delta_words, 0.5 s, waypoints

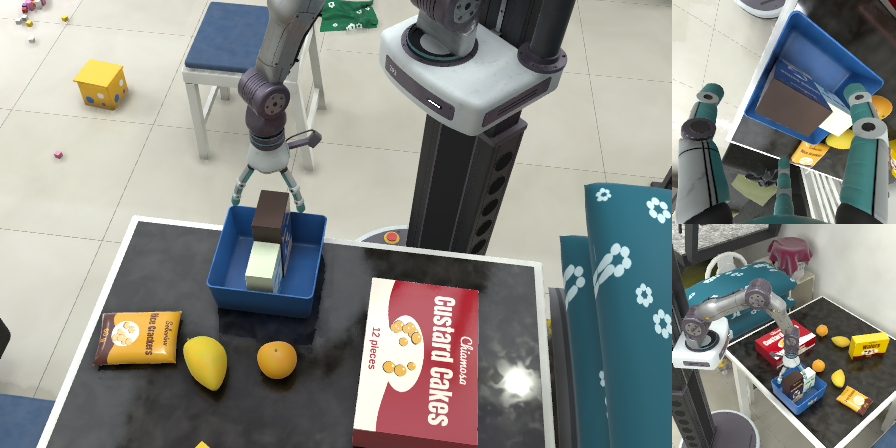R -103 940 841, 0 100 0, -12 0 -99, 119, tips 0 -69 123, 59 34 123, -59 34 123. Camera 1141, 1 78 63, 100 -2 0

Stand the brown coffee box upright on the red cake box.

R down 20 away 1 cw 1 close 19t500512500i490494500m510494500
